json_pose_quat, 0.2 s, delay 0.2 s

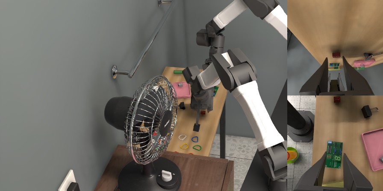R 470 -263 791, -4 46 -89, 100 10 1, 39. L 441 -85 769, 16 -66 -74, 97 25 -2, 34. Camera -101 1293 1906, 41 -71 -57, -89 -44 -10
{"right": {"position": [0.470, -0.263, 0.791], "rotation": [0.175, -0.652, -0.719, -0.164], "gripper": 0.039}, "left": {"position": [0.441, -0.085, 0.769], "rotation": [0.282, 0.569, 0.738, -0.228], "gripper": 0.034}}

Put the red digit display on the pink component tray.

{"right": {"position": [0.461, -0.186, 0.797], "rotation": [0.165, -0.627, -0.748, -0.141]}, "left": {"position": [0.423, -0.052, 0.830], "rotation": [0.300, 0.567, 0.733, -0.227]}}
